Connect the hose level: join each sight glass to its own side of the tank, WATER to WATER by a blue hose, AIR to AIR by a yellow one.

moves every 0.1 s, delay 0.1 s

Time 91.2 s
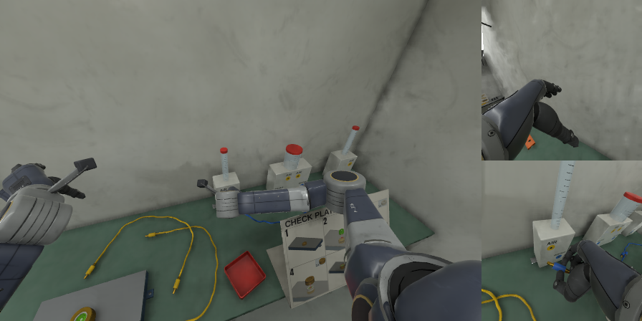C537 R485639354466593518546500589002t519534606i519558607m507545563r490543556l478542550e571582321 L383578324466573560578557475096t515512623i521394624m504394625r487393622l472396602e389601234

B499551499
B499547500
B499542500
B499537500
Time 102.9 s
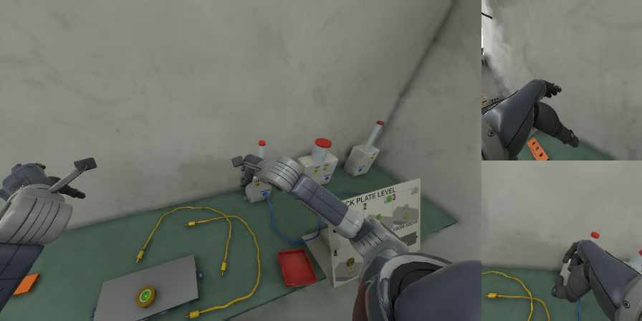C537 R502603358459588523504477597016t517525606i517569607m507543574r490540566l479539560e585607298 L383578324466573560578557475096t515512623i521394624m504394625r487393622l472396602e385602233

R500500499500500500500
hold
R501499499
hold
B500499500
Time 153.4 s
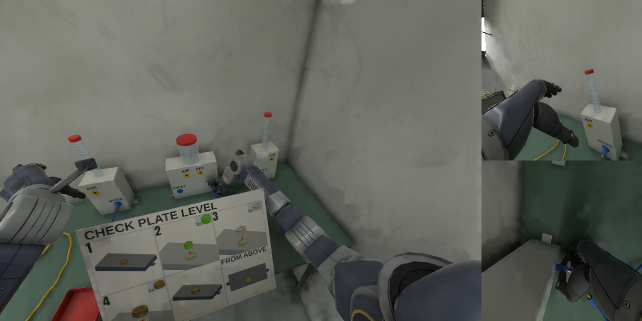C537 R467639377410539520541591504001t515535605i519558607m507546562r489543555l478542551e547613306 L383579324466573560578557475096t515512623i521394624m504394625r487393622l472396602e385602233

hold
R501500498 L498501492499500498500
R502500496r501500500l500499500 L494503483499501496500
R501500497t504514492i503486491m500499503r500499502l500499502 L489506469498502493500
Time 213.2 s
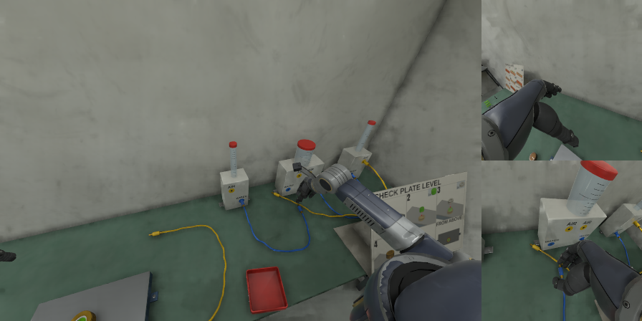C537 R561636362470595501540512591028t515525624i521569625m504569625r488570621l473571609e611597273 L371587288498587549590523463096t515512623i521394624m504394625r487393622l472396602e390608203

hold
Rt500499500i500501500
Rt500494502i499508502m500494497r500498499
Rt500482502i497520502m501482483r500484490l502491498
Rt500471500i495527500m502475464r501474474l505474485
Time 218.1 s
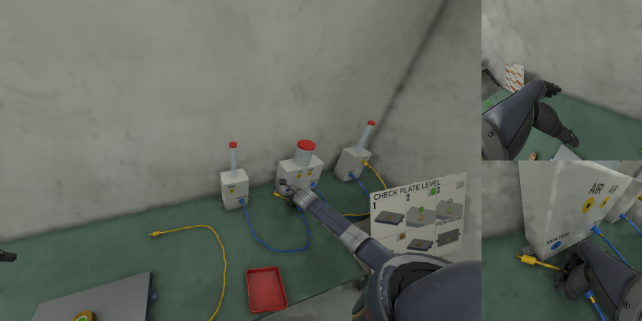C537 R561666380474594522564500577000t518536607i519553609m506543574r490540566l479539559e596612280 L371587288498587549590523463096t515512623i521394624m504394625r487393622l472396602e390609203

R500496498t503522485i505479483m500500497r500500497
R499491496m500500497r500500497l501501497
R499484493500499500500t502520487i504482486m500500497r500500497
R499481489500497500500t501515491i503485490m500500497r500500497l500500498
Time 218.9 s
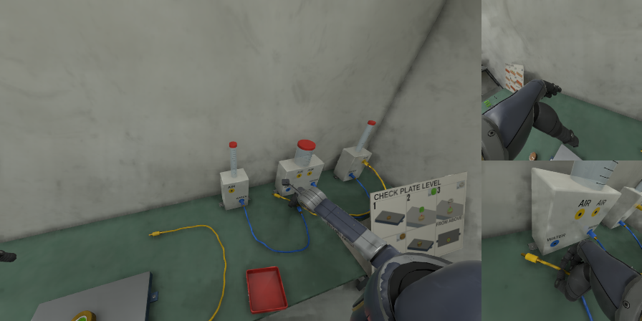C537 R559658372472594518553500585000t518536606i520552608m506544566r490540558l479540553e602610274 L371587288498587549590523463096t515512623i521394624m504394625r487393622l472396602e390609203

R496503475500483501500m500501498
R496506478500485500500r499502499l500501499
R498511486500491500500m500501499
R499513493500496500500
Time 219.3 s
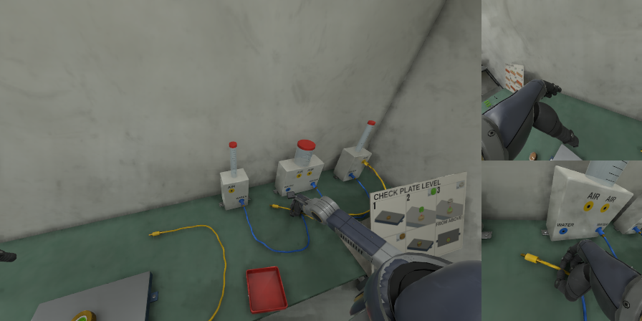C537 R557660362468594512533499594000t518536606i520552608m506545563r490542556l478541551e607607265 L371587288498587549590523463096t515512623i521394624m504394625r487393622l472396602e390609203

R499512497
R500508499500499500500t501510494i502490493
R500504499t500504497i500498496m500499504r500499502l501499502
Rt500495500i499510499m500499507r500498506l501499503
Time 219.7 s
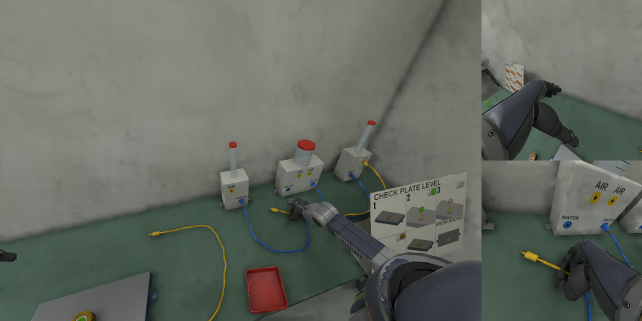C537 R557665361468594511530500595000t518536606i519552608m506545563r490543556l478542551e607608263 L371587288498587549590523463096t515512623i521394624m504394625r487393622l472396602e390609203

Rt499489501i498516500m500499509l500499505
Rt499488502i498515500l500499504
Rm500500505r500500502
Rt500498499i500502500r500500502l500500502
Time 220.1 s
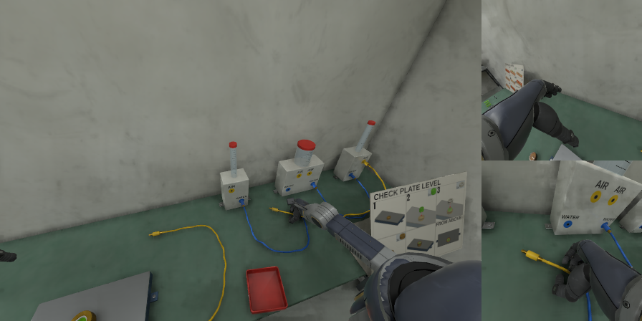C537 R557665361468594511530500595015t517526607i517568607m506543572r490540562l478540556e606608263 L371587288498587549590523463096t515512623i521394624m504394625r487393622l472396602e390609203

Rt500500499r500500502
R501498499r500500502l500500502
R501493499r500500502
R499487500500500501500r500500502e505492504
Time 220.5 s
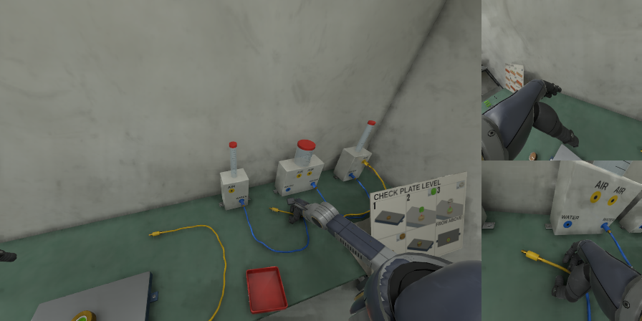C537 R557665361468594511530500595016t517525606i517569607m506544574r490540564l478540558e607608263 L371587288498587549590523463096t515512623i521394624m504394625r487393622l472396602e390609203

R493482501500499502500l501499501
R486480502501497503500
R476484503502496506500
R472490503502495507500
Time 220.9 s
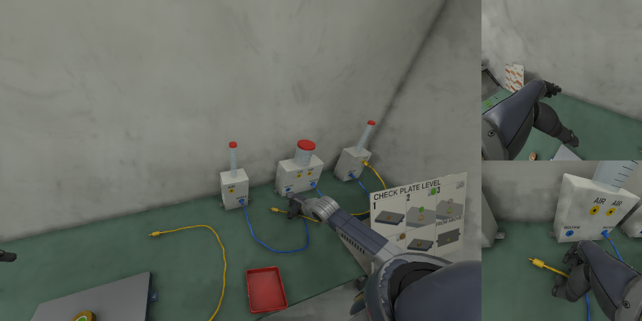C537 R552657362464593511528500596016t517525606i517569607m506544574r490540566l479539560e608605265 L371587288498587549590523463096t515512623i521394624m504394625r487393622l472396602e390609203

R477494503502495506500
R485496502501497504500
R493498500
R499499499500500501500
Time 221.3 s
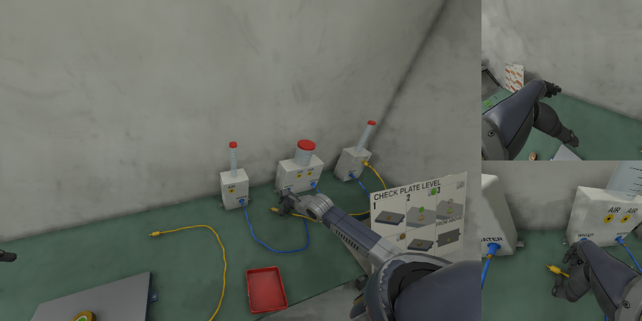C537 R543655363456589510522500598016t517525606i517569607m506544574r490540566l479539560e607606268 L371587288498587549590523463096t515512623i521394624m504394625r487393622l472396602e390609203

hold
hold
R499505502500502500500e497503502
R498511504500504500500e492509502
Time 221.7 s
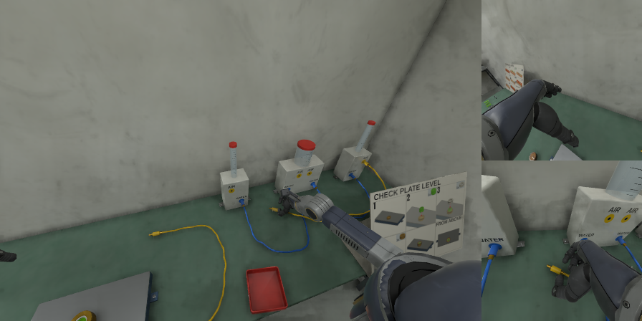C537 R543655363456589510523500597016t517525606i517569607m506544574r490540566l479539560e606606268 L371587288498587549590523463096t515512623i521394624m504394625r487393622l472396602e390609203

R497516506501505501500e488515501
R496519506501506501500e486517501
R498518504500505500500
R499514501t500504500i500496500
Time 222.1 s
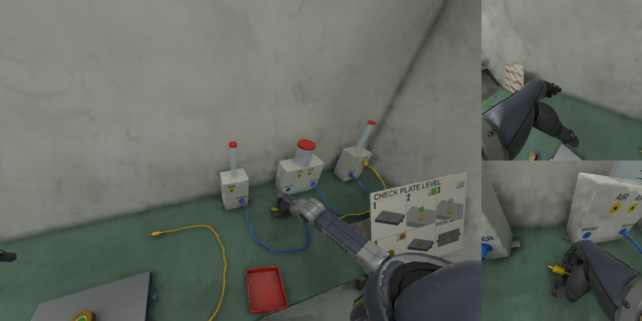C537 R541662366456589514530500595016t517525606i517569607m506544574r490540566l479539560e602612269 L371587288498587549590523463096t515512623i521394624m504394625r487393622l472396602e390609203

R500510500t500505500i500495500
R500506499i500495500
R500502499i500495500
Ri500495500
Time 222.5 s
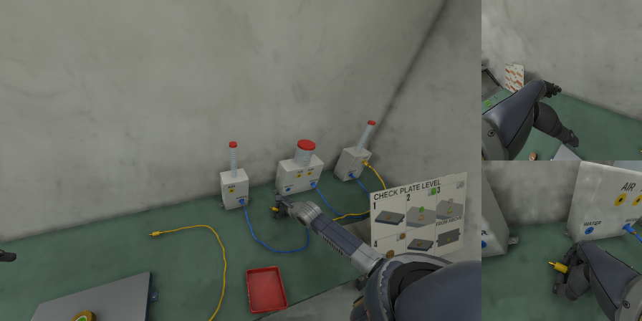C537 R541666366456589514531500595009t517529606i518564608m506543574r490540566l479539560e600614269 L371587288498587549590523463096t515512623i521394624m504394625r487393622l472396602e390609203

Rt500502500i500495500
Rt500503500i501495500
Rt500504500i500501500
Rt500502500i500499500
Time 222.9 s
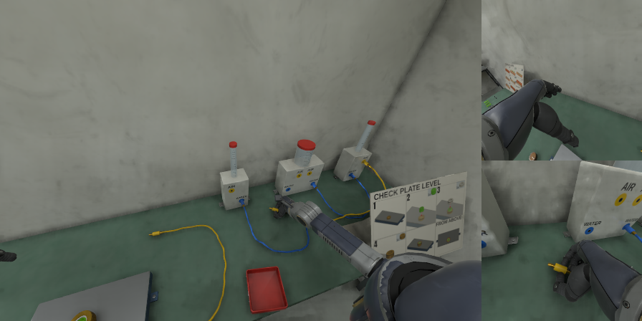C537 R541666367456589514531500595004t518532606i518559608m506543574r490540566l479539560e599614269 L371587288498587549590523463096t515512623i521394624m504394625r487393622l472396602e390609203

Rt500507497i501492496m500500499r500500499l500500499
Rt501515492i503484491m500500497r500500497l501500497
Rt503522487i505479486m500500497
Rm500500497r500500497l501501497
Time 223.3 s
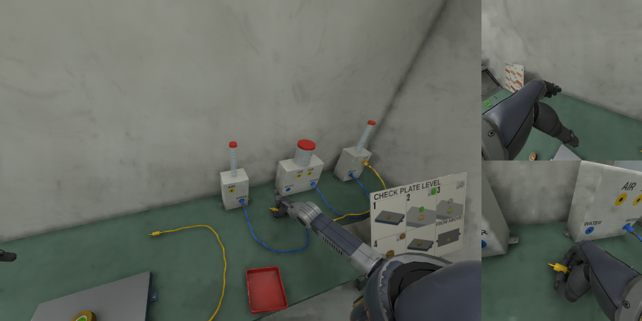C537 R541666366456589514531500595001t518534605i519557607m506544572r490540564l479539558e599614269 L371587288498587549590523463096t515512623i521394624m504394625r487393622l472396602e390609203

R501499499i504480487m500500497r500500497
R502492499500502500500m500500497l500500498
R503483500501503500500t502520489i504481488m500500497r500500497l500500498
R507470500501507499500t502515492i503484491m500500497l500500498
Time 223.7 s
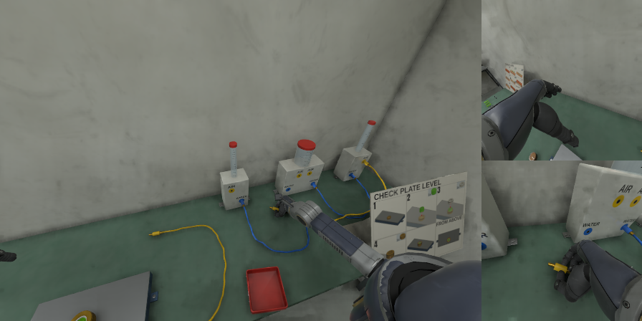C537 R541664366456589515533500594001t518535605i519557607m507544568r490540561l479540555e599615268 L371587288498587549590523463096t515512623i521394624m504394625r487393622l472396602e390609203

R514460500500511498500t501511495i502488494m500500497r500501497l500501498e504495502
R521461501500514497500t501510495m500500497r500501497l500501498e504494503
R527468502501516497500t502513493i503486492m500500497l500501498e502496503
R530476503501517497500t502516491i503484490m500501498r500501498e501498503
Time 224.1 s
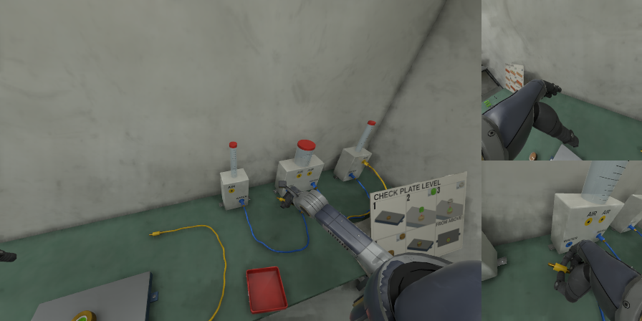C537 R549649367463590523549498587001t517534606i518558608m507544564r490541557l478541552e601614268 L371587288498587549590523463096t515512623i521394624m504394625r487393622l472396602e390609203

R532482503500517497500t502518490i504482489l500501499e501498504
R532486504500517497500t502519488i504481487r500502499e500497506
R532488504500517497500t503519489m500501500e500497507
R533489504500517497500t502517491i503483489e500497508
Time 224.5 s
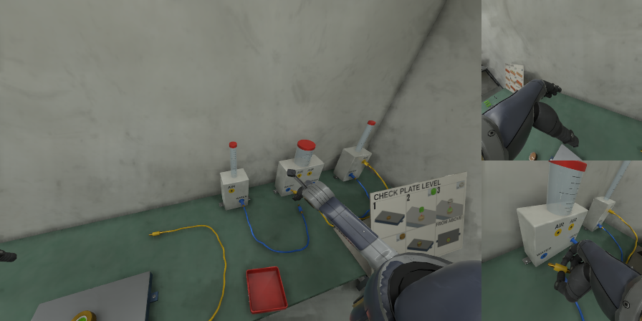C537 R563641370474591532570495571001t517534606i519557608m507545563r490542556l478542551e601612269 L371587288498587549590523463096t515512623i521394624m504394625r487393622l472396602e390609203

R533491505499517497500t502512494i503487492m500501499r499501499l500500499e500496510
R533493506499517497500t501509495i501490494e500494513
R532494507499517497500e499494514
R529495509499517497500i502489494m500499500l501500501e498493517
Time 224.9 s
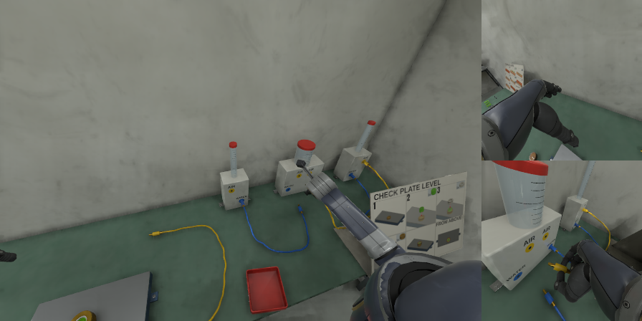C537 R579637373487592536586492550002t518534606i518558608m507546562r490543555l478542550e601610273 L371587288498587549590523463096t515512623i521394624m504394625r487393622l472396602e390609203

R524497510499516497500
R515500510499512498500
R507502508499507499500
R502501504500503499500
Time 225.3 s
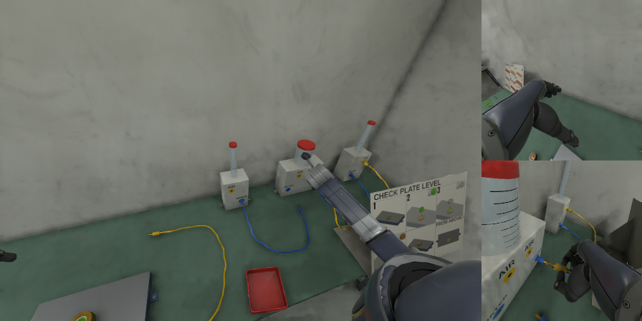C537 R588637377498593536594490531002t518534606i518558608m507545562r489544555l478542551e599608281 L371587288498587549590523463096t515512623i521394624m504394625r487393622l472396602e390609203

hold
hold
hold
hold
R500500499
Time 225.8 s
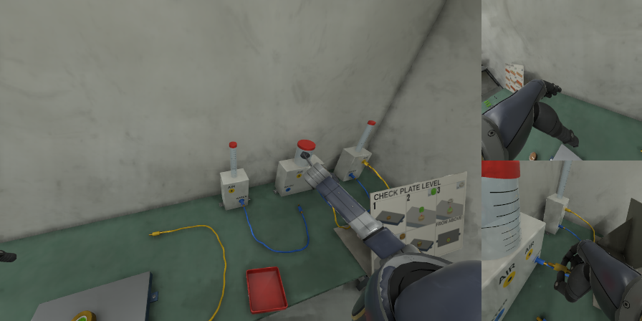C537 R588637378499593536595489530002t518534606i518558608m507545562r489544555l478542551e599608283 L371587288498587549590523463096t515512623i521394624m504394625r487393622l472396602e390609203

hold
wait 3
R499500502499501500500
R497499507499502500500
R496498514498503499500
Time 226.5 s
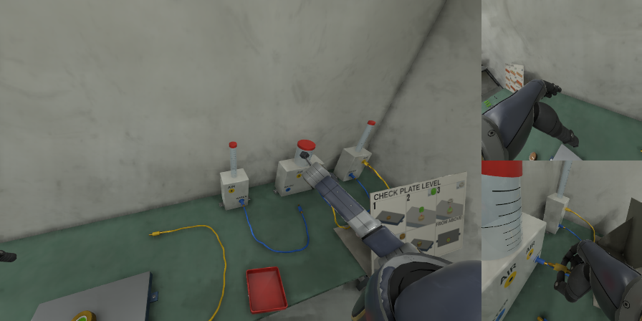C537 R588638379499594535595490529002t518534606i518558608m507545562r489544555l478542551e598607284 L371587288498587549590523463096t515512623i521394624m504394625r487393622l472396602e390609203

R495498518497504499500
R495499517497504499500
R496499514498503499500
R497499510e494491514
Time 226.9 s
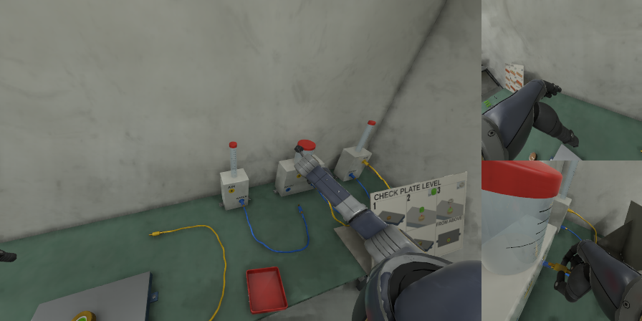C537 R586637386503595531597489524002t518534606i518558608m507545562r489544555l478542551e594604293 L371587288498587549590523463096t515512623i521394624m504394625r487393622l472396602e390609203

R498498507500501500500
R499499504
R499499502
hold
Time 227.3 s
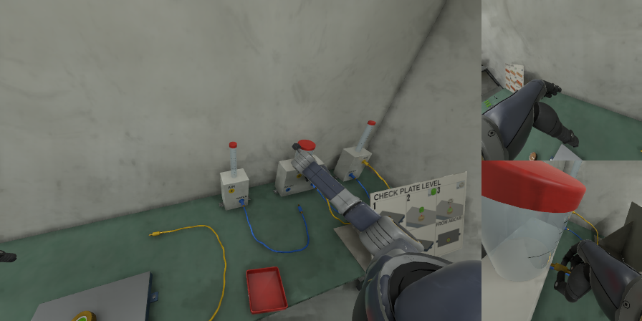C537 R585637389503595531597489523002t517534606i518558608m507545562r489544555l478542551e592601297 L371587288498587549590523463096t515512623i521394624m504394625r487393622l472396602e390609203

hold
Rt501511495i503486492m500500501r500500501
Rt501514493i503484490
Rt502517491i504482488
R500500501t502519489i504480486
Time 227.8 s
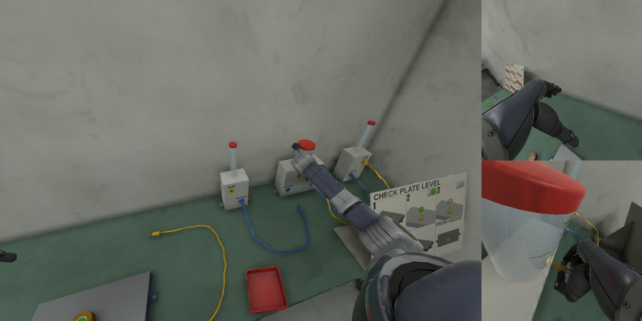C537 R585637390503595531597489523002t517534606i519558608m507545563r490543556l478542551e591601298 L371587288498587549590523463096t515512623i521394624m504394625r487393622l472396602e390609203

R499500501t503521487i504479484
R498499502t503521488
R498499502
hold
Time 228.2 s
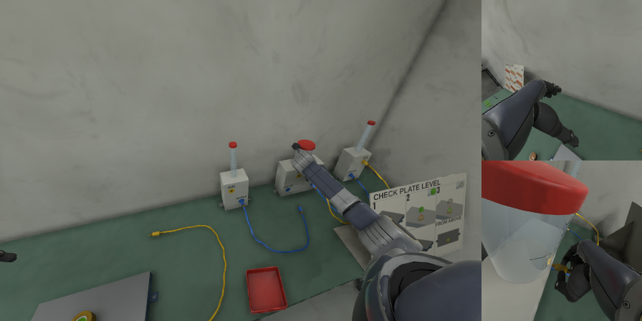C537 R585637390503595531597489522001t516535605i519557608m507545563r490544556l478542551e591601298 L371587288498587549590523463096t515512623i521394624m504394625r487393622l472396602e390609203

hold
R497498501
R496497501
R496496501
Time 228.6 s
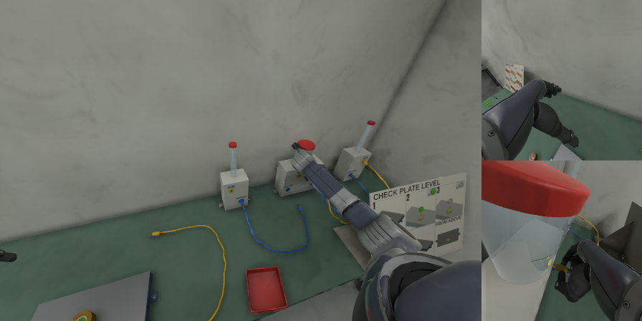C537 R585637390503595531597489522001t516535605i519557608m507545563r490544556l478542551e591601298 L371587288498587549590523463096t515512623i521394624m504394625r487393622l472396602e390609203

hold
R499501501
R501504501
R501504501
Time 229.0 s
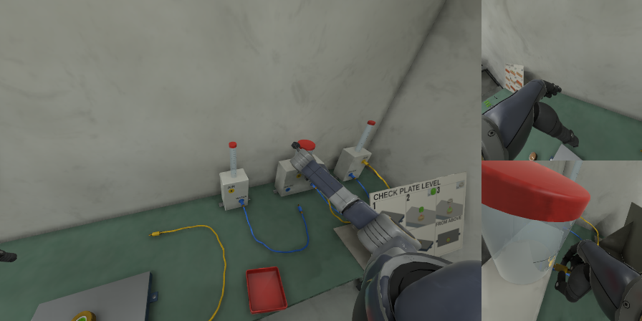C537 R584637391503595531597490522001t516535605i519557608m507545563r490544556l478542551e590601299 L371587288498587549590523463096t515512623i521394624m504394625r487393622l472396602e390609203

hold
R499500500
R498498499
hold
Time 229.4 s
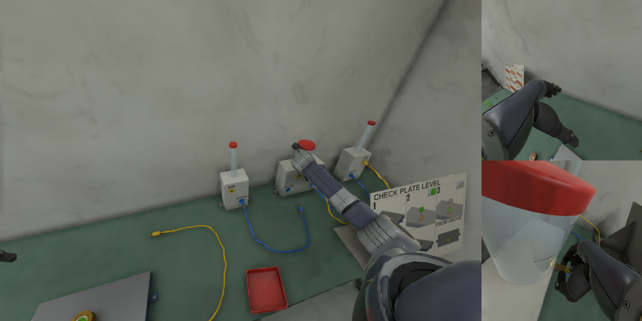C537 R585638391503595531597489523001t516535605i519557607m507545563r490544556l478542551e591601298 L371587288498587549590523463096t515512623i521394624m504394625r487393622l472396602e390609203

R498498500
hold
hold
hold
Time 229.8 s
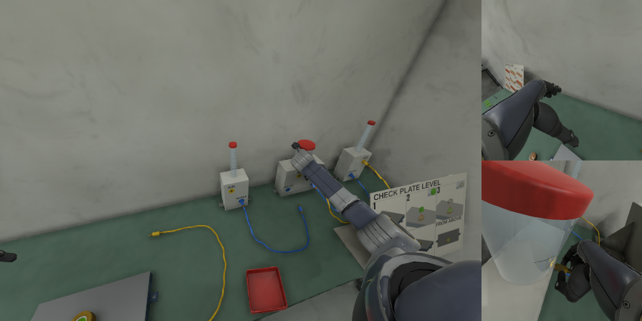C537 R584637391503595531597490522001t516535605i519557607m507545563r490544556l478542551e590601298 L371587288498587549590523463096t515512623i521394624m504394625r487393622l472396602e390609203

R498500502
R496500504
R494499506
R492499508t505520488i504479485
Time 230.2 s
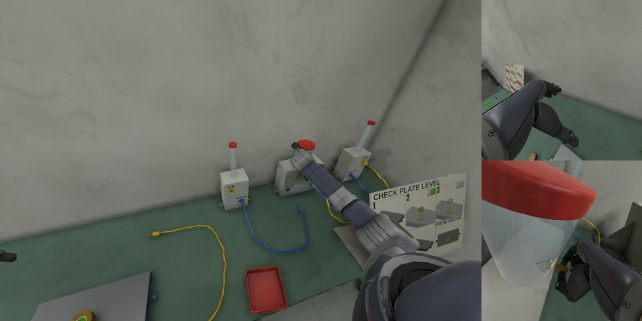C537 R584637392503595531597490522001t516535605i519557607m507545563r490544556l478542551e590601299 L371587288498587549590523463096t515512623i521394624m504394625r487393622l472396602e390609203

R492499510
R491499510
hold
hold
